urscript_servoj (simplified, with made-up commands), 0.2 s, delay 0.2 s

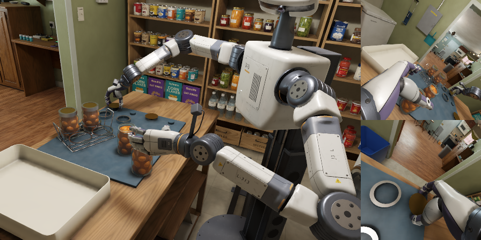R joints 95 61 -124 81 -127 50 -94, 616 -511 44, 1 -1 -100, 74 -67 2, 65, tips 15 7 124, 24 87 126, 6 86 125, -10 41 64, -21 39 58. L joints 25 58 -36 125 55 -22 88, 511 102 227, 10 -96 -26, -99 -11 0, 95, tips 15 9 124, 21 -101 126, 4 -102 126, -13 -103 122, -28 -102 104. Torso joints 722. Base. Camera 612 801 623, -24 -86 -45, -97 23 8
right: servoj([1.6631, 1.0619, -2.1652, 1.4128, -2.2097, 0.8655, -1.6410])
right: rq_move(83)
right: set_thumb([0.015, 0.007, 0.124])
right: set_index([0.024, 0.087, 0.126])
right: set_middle([0.006, 0.086, 0.125])
right: set_ring([-0.010, 0.041, 0.064])
right: set_little([-0.021, 0.039, 0.058])
left: servoj([0.4304, 1.0141, -0.6307, 2.1759, 0.9536, -0.3902, 1.5426])
left: rq_move(1)
left: set_thumb([0.015, 0.009, 0.124])
left: set_index([0.021, -0.101, 0.126])
left: set_middle([0.004, -0.102, 0.126])
left: set_ring([-0.013, -0.103, 0.122])
left: set_little([-0.028, -0.102, 0.104])
set_torso([0.722])
set_base([0.000, 0.000, 0.0000])

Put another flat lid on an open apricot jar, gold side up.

right: servoj([1.8009, 1.1032, -2.1155, 1.6045, -2.1794, 1.0299, -1.7103])
right: rq_move(90)
right: set_index([0.024, 0.086, 0.126])
right: set_middle([0.006, 0.085, 0.125])
right: set_little([-0.021, 0.039, 0.057])
left: servoj([0.4318, 1.0142, -0.6321, 2.1742, 0.9555, -0.3895, 1.5411])
left: rq_move(2)
left: set_thumb([0.015, 0.008, 0.124])
left: set_index([0.021, -0.103, 0.126])
set_base([0.000, 0.000, 0.0001])
